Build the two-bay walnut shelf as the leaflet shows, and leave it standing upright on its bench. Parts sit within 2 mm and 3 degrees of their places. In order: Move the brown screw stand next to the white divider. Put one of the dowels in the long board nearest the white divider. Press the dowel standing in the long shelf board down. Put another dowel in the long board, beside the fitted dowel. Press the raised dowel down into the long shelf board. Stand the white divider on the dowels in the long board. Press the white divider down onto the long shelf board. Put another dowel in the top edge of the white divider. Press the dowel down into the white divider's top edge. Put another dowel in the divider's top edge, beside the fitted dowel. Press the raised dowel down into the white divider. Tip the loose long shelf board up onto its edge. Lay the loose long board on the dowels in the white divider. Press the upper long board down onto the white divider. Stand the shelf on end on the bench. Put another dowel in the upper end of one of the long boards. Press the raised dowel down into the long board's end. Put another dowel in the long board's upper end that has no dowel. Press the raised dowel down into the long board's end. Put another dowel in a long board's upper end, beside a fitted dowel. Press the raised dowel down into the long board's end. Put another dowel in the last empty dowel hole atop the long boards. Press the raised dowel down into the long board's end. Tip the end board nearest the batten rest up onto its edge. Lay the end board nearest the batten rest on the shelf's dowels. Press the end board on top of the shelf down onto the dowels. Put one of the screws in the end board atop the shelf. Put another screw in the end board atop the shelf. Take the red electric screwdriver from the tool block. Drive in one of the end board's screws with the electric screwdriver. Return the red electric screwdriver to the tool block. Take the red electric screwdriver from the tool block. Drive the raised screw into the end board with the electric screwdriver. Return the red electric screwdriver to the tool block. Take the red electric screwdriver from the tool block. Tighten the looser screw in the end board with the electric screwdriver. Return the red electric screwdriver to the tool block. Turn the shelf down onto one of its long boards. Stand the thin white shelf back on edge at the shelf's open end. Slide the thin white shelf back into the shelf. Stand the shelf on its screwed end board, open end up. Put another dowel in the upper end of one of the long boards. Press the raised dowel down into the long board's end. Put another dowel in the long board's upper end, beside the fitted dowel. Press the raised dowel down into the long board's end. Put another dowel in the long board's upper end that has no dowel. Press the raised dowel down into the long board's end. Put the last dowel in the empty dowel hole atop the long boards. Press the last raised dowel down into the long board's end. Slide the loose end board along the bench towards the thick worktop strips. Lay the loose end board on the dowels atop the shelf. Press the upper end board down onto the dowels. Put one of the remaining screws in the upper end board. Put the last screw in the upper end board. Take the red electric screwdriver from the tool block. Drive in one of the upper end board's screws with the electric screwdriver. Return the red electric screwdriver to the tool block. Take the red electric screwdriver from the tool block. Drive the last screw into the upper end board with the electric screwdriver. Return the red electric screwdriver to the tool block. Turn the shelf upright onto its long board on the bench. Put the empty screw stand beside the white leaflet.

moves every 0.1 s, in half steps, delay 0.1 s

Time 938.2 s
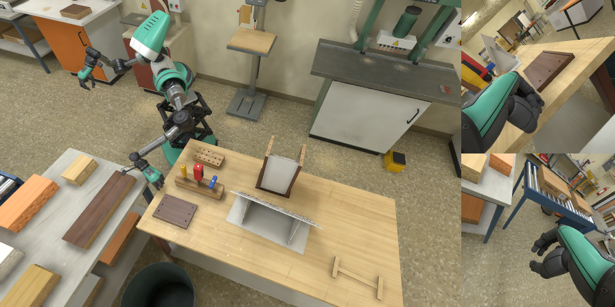C552 R281745567497600498429497430016t515531625i524562626m506562625r490540566l479539559e302757646 L411796410526594478427534559000t521456580i517453624m506456574r490460567l478461560e445733483

L502450500
L500456500
L500474500
hold
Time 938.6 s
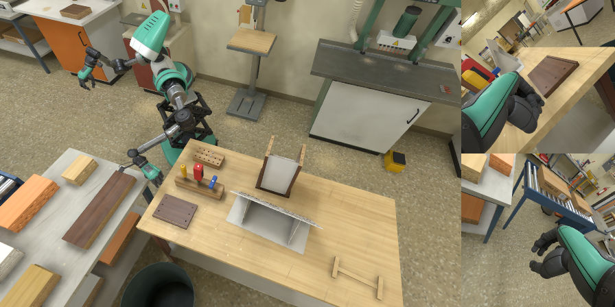C552 R281745567497600498429497430016t515531625i524562626m506562625r490540566l479539559e302757646 L411786410526594478427534559000t521456580i517453624m506456574r490460567l478461560e447731484

hold
Li500498501
Lt506495503i498484504m500500505r500500501
Lt520480508i498451502m498489532r500499517l500501506
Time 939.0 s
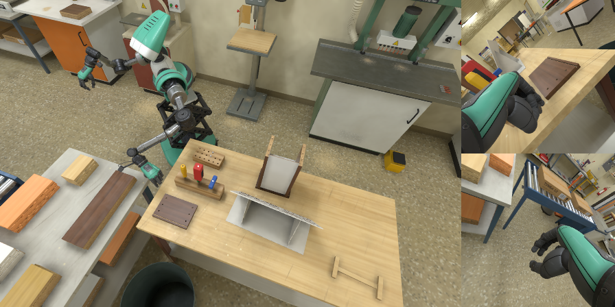C552 R281745567497600498429497430016t515531625i524562626m506562625r490540566l479539559e302757646 L411786410526594478427534559000t522455581i517449626m506457575r490460567l478461560e447731484

Lt530466506i502424487m497446551r497477546l497494527
Lt529458497i509427474m498403529r494426547l488458543
L500498500t517458484i509448468m500403494r493400513l478425524
Lt505471483i508477480r496421485l485425497
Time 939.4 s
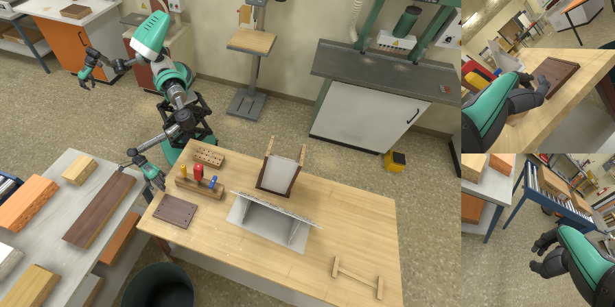C552 R281745567497600498429497430016t515531625i524562626m506562625r490540566l479539559e302757646 L411786410526594478427534559029t559410584i522367608m503366619r484393620l462424605e447731484

Lt495485489i504494494m501488491r500473487l496461487
Lt495498500i503499499m500510507r500497497l502490493
Lt497508510i503509508m500556521r502528516l502504504
Lt493516516i503519514m501597494r505577507l507538514
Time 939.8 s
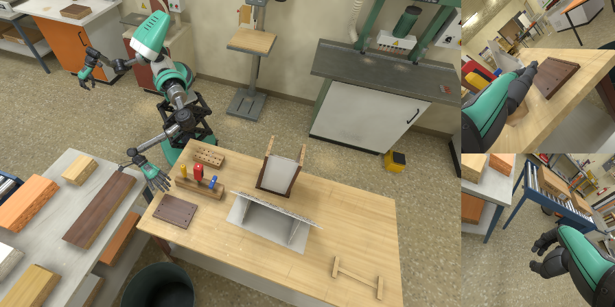C552 R281745567497600498429497430016t515531625i524562626m506562625r490540566l479539559e302757646 L411786410526594478427534559017t555398577i527364605m504369619r483369609l460384592e447731484

Lt484521517i502524515m501592453r507596467l515573494
Lt480518513i501517509m500551439r505568443l517569463
Lt486510505r502522449l520535453
Lt493503501i500503501l507506471
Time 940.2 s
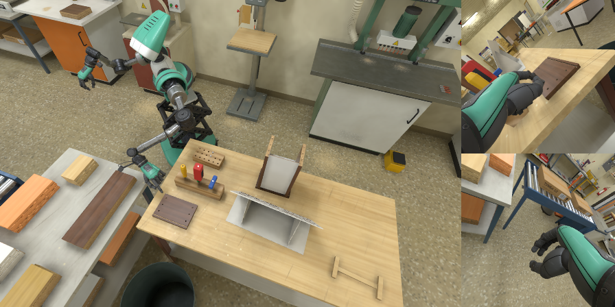C552 R281745567497600498429497430016t515531625i524562626m506562625r490540566l479539559e302757646 L411786410526594478427534559000t535420595i529388621m506460568r490463566l479462567e447731484

Lt499502500m500500496l499501488
L504500499t500502500i500501500r500500498
L518502488502498500500r500500498l500500498
L536504474504498503500t500501500l501499499
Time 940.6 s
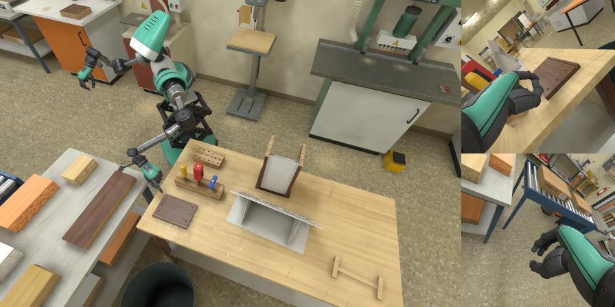C552 R281745567497600498429497430016t515531625i524562626m506562625r490540566l479539559e302757646 L412786409527594479426534559000t533422595i529390621m506460564r490463559l478463555e448731484

L547504466503498504500t499500500
L553506463503496506500t499500500
L556506461503496506500
L554504461503498506500
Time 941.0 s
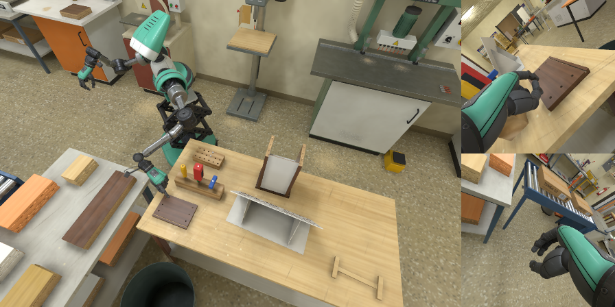C552 R281745567497600498429497430016t515531625i524562626m506562625r490540566l479539559e302757646 L423788401523596483424529558000t533422595i529390621m506460564r490463558l478462555e450730485

L554504461503498504500
L554506461501496504500
L554506461501496504500
L554506461503498504500
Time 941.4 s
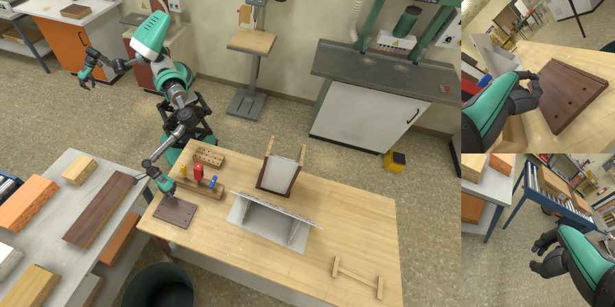C552 R281745567497600498429497430016t515531625i524562626m506562625r490540566l479539559e302757646 L434789393520597486422525557000t533422595i529390621m506460564r490463558l478462555e450730485

L554504461503498506500
L554504461501498506500
L554504461501496504500
L553506463503496504500
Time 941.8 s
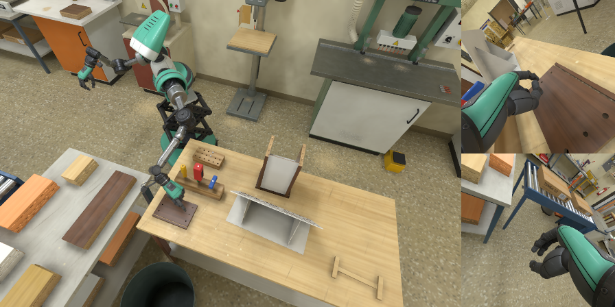C552 R281745567497600498429496430016t515531625i524562626m506562625r490540566l479539559e302757646 L446791384516598489419520556000t533422595i529390621m506460564r490463558l478462555e446732483

L547506466503498504500
L540504471502498502500
L522502483
hold
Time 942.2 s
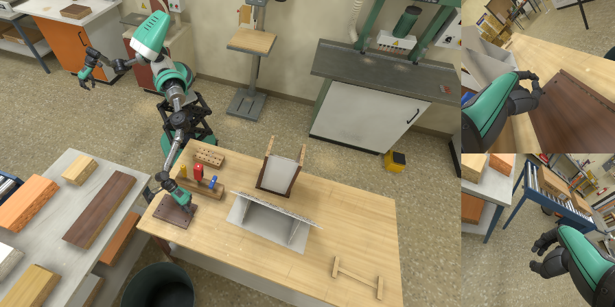C552 R281745567497600498429497430016t515531625i524562626m506562625r490540566l479539559e302757646 L454792379514599491418517555000t533422595i529390621m506460564r490463558l478462555e439735481

L500498500498500500500
hold
hold
L502518500
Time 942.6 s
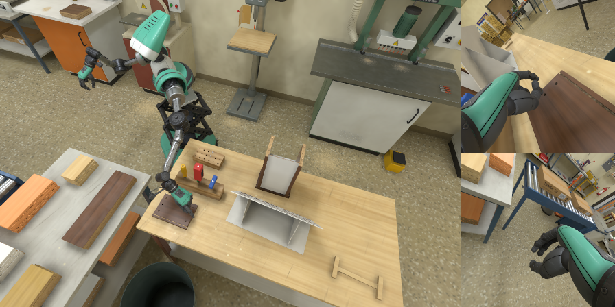C552 R281745567497600498429497430016t515531625i524562626m506562625r490540566l479539559e302757646 L454792379514599491418517555000t533422595i529390621m506460564r490463558l478462555e439735481

L504536503
L502538502
L500530502
L496518503
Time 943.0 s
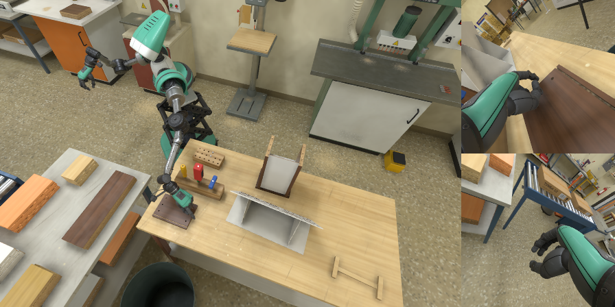C552 R281745567497600498429497430016t515531625i524562626m506562625r490540566l479539559e302757646 L454799379514599491418517555000t533422595i529390621m506460564r490463558l478462555e437738481

L489508507
L481502510
L476500513
L470500514
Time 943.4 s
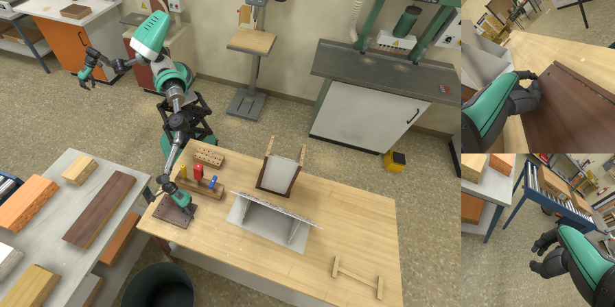C552 R281745567497600498429497430016t515531625i524562626m506562625r490540566l479539559e302757646 L451800381515598490418517555000t533422595i529388620m506460564r490463558l478462555e439737481

L468498516i500502501
L468498516i500503501
L468500516i500504502
L468500514
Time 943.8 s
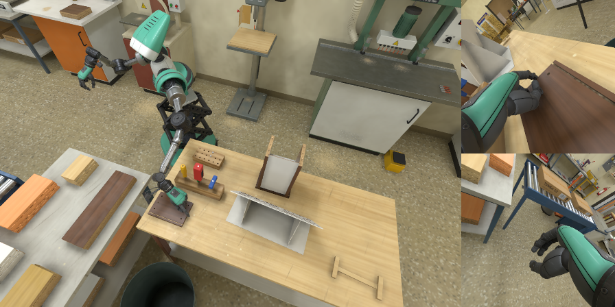C552 R281745567497600498429497430016t515531625i524562626m506562625r490540566l479539559e302757646 L444800384515598490418518555000t533422595i529388621m506460564r490463558l478462555e442735482

L470500514
L470500514
L474500513
L483500508
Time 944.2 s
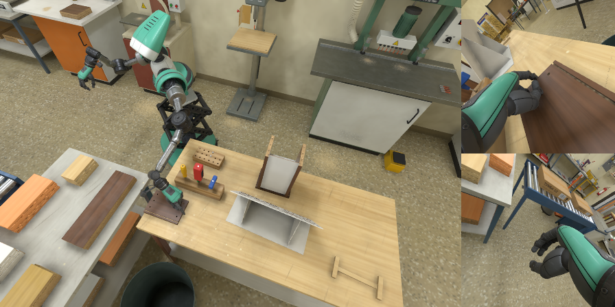C552 R281745567497600498429497430016t515531625i524562626m506562625r490540566l479539559e302757646 L438800387515598490418518555000t533422595i529389621m506460564r490463558l478462555e442735482

Li500504501
hold
Li500504501
hold
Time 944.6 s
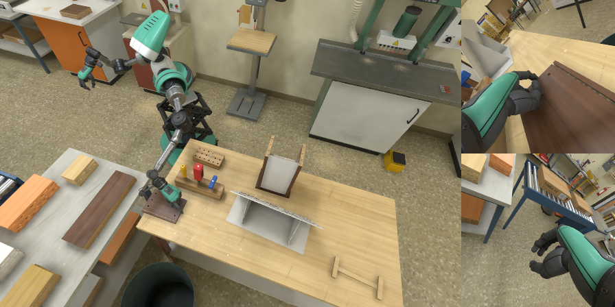C552 R281745567497600498429497430016t515531625i524562626m506562625r490540566l479539559e302757646 L437800387514598490418517555000t533422595i529391621m506460564r490463558l478462555e442735482

L498500502
L489500507
L478500513
L474500515
L474500515i500502501
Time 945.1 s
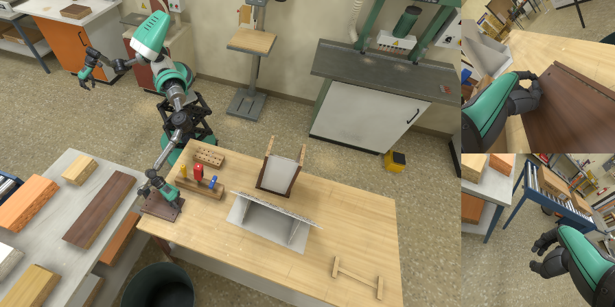C552 R281745567497600498429497430016t515531625i524562626m506562625r490540566l479539559e302757646 L434800389514598490418518555000t533422595i529392622m506460564r490463558l478462555e442735482

L474500515502500500500i500501501
L474500515
L476500513
L478500511i500501500
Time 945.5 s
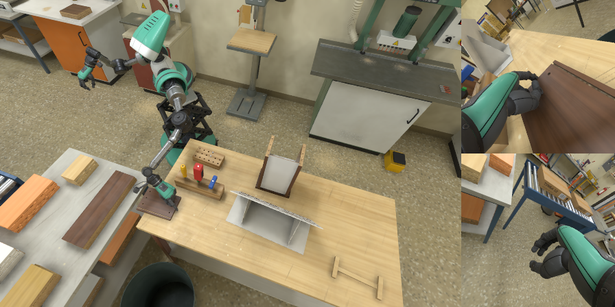C552 R281745567497600498429497430016t515531625i524562626m506562625r490540566l479539559e302757646 L428800392514599491418517555000t533422595i529390622m506460564r490463558l478462555e442735482

L483500510
L487500508
L493500505i500502500
L498498502
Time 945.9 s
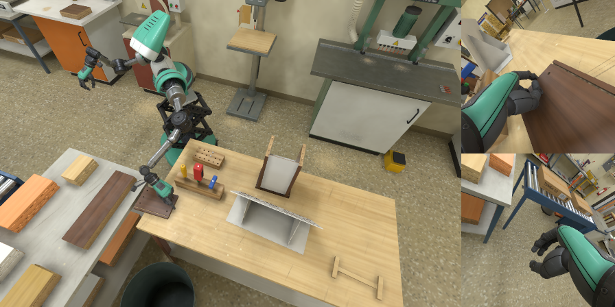C552 R281745567497600498429497430016t515531625i524562626m506562625r490540566l479539559e302757646 L425800393514599491418517555000t533422595i529390621m506460564r490463558l478462555e442735482

hold
Li500502501
L500496500i500501501
L504486499
L508472497
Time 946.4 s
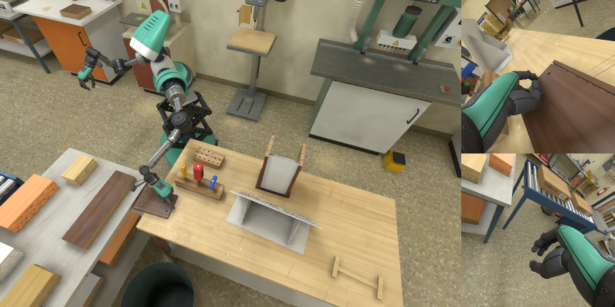C552 R281745567497600498429497430016t515531625i524562626m506562625r490540566l479539559e302757646 L425799393514599491418517555000t533422595i529391622m506460564r490463558l478462555e442734482

L508450497i500499500
L502434498
L496422501496498503500
L486416502491496505500
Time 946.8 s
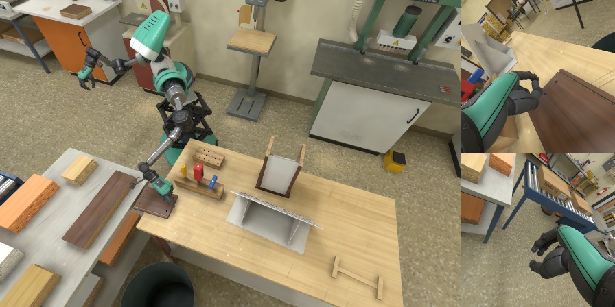C552 R281745567497600498429497430016t515531625i524562626m506562625r490540566l479539559e302757646 L426788393514599491418517555000t533422595i529391622m506460564r490463558l478462555e445731483

L473406503485494508500
L461402503478492511500
L453402508476490515500
L444408513473490519500
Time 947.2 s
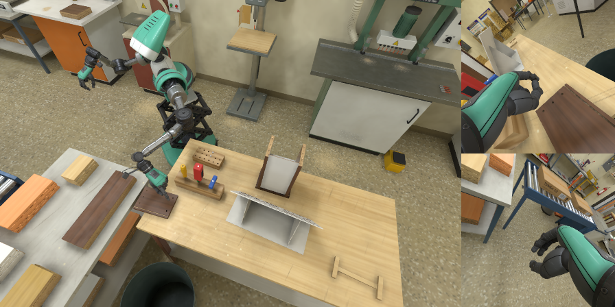C552 R281745567497600498429497430016t515531625i524562626m506562625r490540566l479539559e302757646 L420769393508597479414517548000t533422595i529391622m506460564r490463558l478462555e447729484

L435420518471490520500
L431434521471492522500
L428452527473494525500
L425470530475494525500
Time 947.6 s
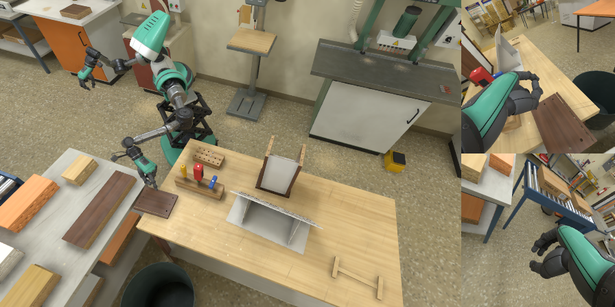C552 R281745567497600498429497430016t515531625i524562626m506562625r490540566l479539559e302757646 L406752396495591459409513539000t533422595i529390622m506460564r490463558l478462555e446728483

L423482532474496527500
L421492534476498527500
L421498536480498530500
L421500536484500532500
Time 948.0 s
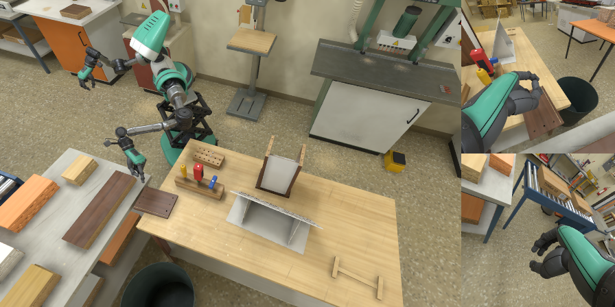C552 R281745567497600498429497430016t515531625i524562626m506562625r490540566l479539559e302757646 L388748403480579442406502535000t533422595i529391622m506460564r490463558l478462555e444729483

L421502536485502534500
L422502538487502537500
L424502538491502537500
L428502539495502536500
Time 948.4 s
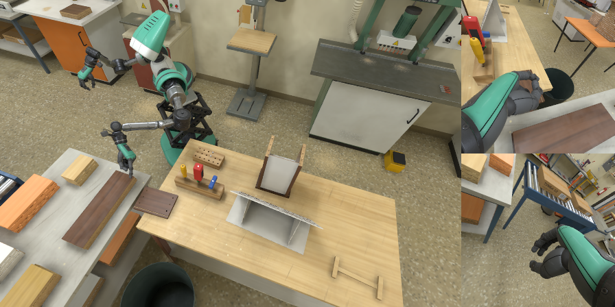C552 R281745567497600498429497430016t515531625i524562626m506562625r490540566l479539559e302757646 L371748410461565435409482536000t533422595i529391622m506460564r490463558l478462555e442730482

L432504541497502536500
L436504542501502538500
L440502542503502539500
L444502545505502537500e494498497
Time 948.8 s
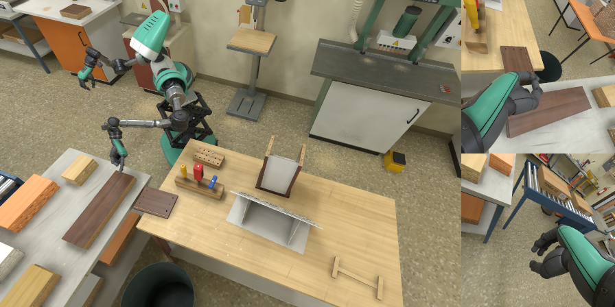C552 R281745567497600498429497430016t515531625i524562626m506562625r490540566l479539559e302757646 L356749419444551434417458538000t533422595i529391622m506460564r490463558l478462555e439732481

L448502545507502535500e494494497
L450500546509500536500
L454502546509500536500
L455504547511500536500
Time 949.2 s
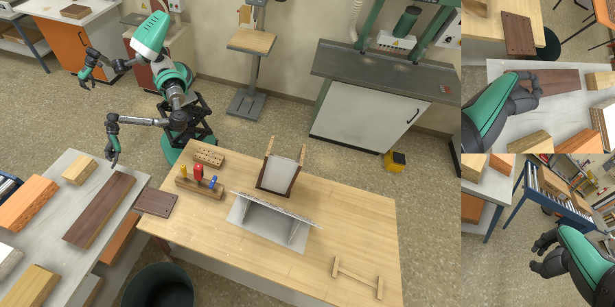C552 R281745567497600498429497430016t515531625i524562626m506562625r490540566l479539559e302757646 L344749428433537436431436535000t533422595i529391622m506460564r490463558l478462555e438731481

L458504545513498536500
L460506545514496534500
L462510545514496534500
L464514546514496534500
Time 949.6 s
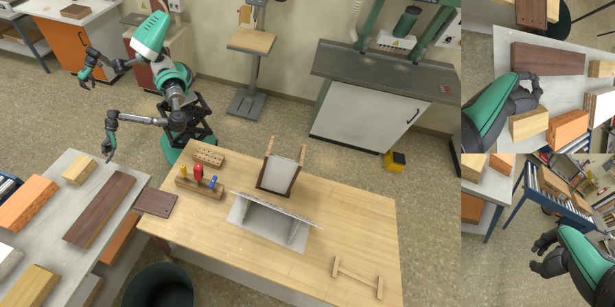C552 R281745567497600498429497430016t515531625i524562626m506562625r490540566l479539559e302757646 L334749438426524437450418527000t533422595i529391622m506460564r490463558l478462555e437732480

L466516546514496534500
L468520546516494532500
L472534545516494532500
L478550543516494532500
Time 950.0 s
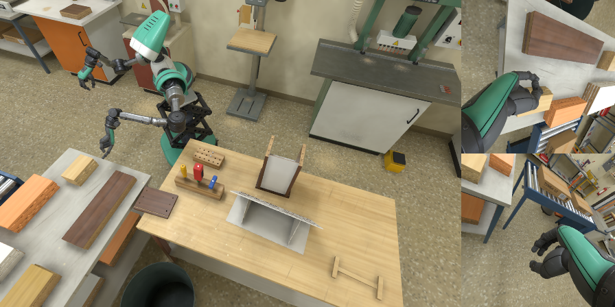C552 R281745567497600498429497430016t515531625i524562626m506562625r490540566l479539559e302757646 L327753448424512436471406516000t533422595i529391622m506460564r490463558l478462555e436734480

L488566543518492533500
L494574542518492531500
L498566534513494524500
L499548524510494517500
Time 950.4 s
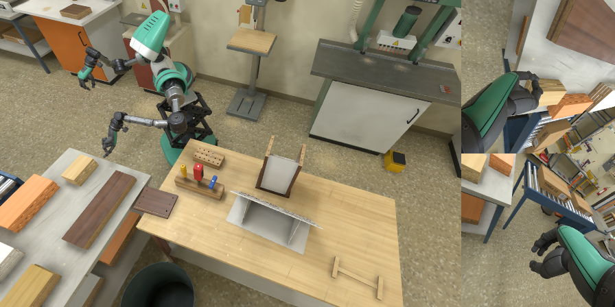C552 R281745567497600498429497430016t515531625i524562626m506562625r490540566l479539559e302757646 L324767456426503433493400504000t533422595i529391622m506460564r490463558l478462555e437736481

L500524512
L501508504501500504500
hold
hold
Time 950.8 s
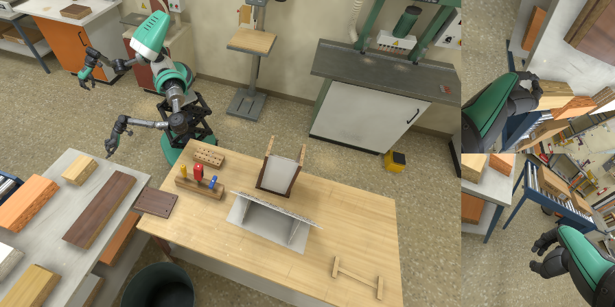C552 R281745567497600498429497430016t515531625i524562626m506562625r490540566l479539559e302757646 L324772458427500431500400501000t533422595i529391622m506460564r490463558l478462555e437737481

hold
L500498500
L500496500
hold
L500498498
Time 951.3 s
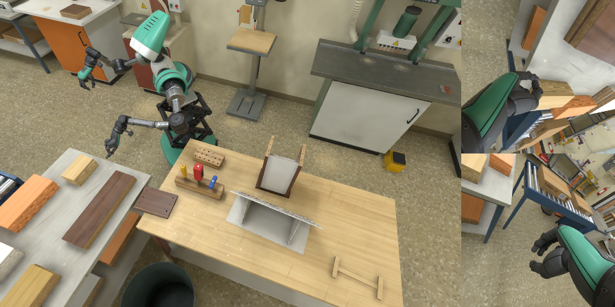C552 R281745567497600498429497430016t515531625i524562626m506562625r490540566l479539559e302757646 L324771458427500432500400501000t533422595i529391622m506460564r490463558l478462555e438737481

hold
hold
hold
B500498504
B499493515
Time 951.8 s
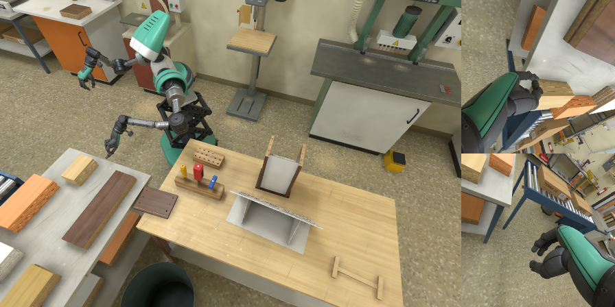C552 R281745567497600498429497430016t515531625i524562626m506562625r490540566l479539559e302757645 L325771458427500431500400501000t533422595i529391622m506460564r490463558l478462555e438737481

B497487529
B496481542
B496475554
B495471564
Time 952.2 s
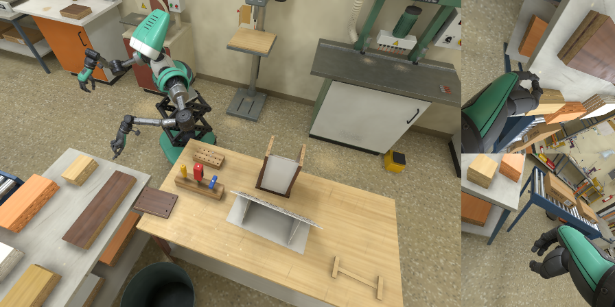C552 R285745559497600498438497422016t515531625i524562626m506562625r490540566l479539559e296757640 L341771456436500423500400501000t533422595i529391622m506460564r490463558l478462555e450737493

B495468570
B495466574
B495466575
B495467572
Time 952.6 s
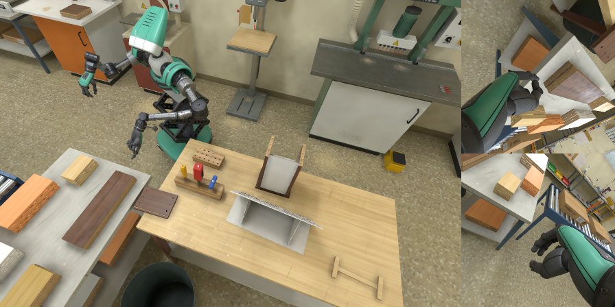C552 R293745547498600497456497410016t515531625i524562626m506562625r490540566l479539559e287757628 L370771458454500411499400501000t533422595i529391622m506460564r490463558l478462555e469737517

B495470566
B496474557
L500500500 B496479546
B497485533
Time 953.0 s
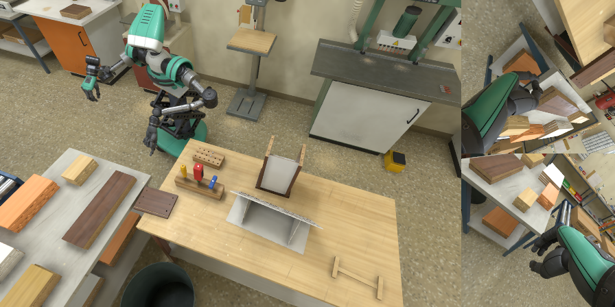C552 R302745539498600497472497404016t515531625i524562626m506562625r490540566l479539559e282757617 L392771464469500405499400501000t533422595i529391622m506460564r490463558l478462555e480737539

B498492518
hold
hold
hold
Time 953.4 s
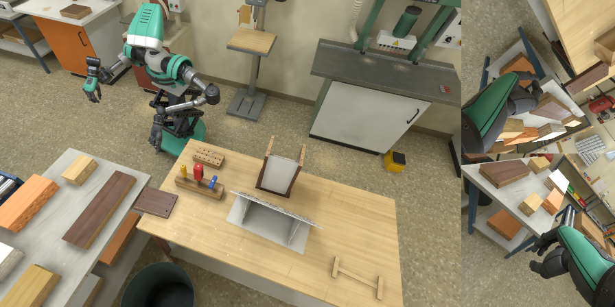C552 R304745537498600497475497403016t515531625i524562626m506562625r490540566l479539559e281757615 L396771466472500404499400500000t533422595i529391622m506460564r490463558l478462555e482737543

hold
hold
R500506500 L500506500
R498524498e503530490 L500524500e500530498
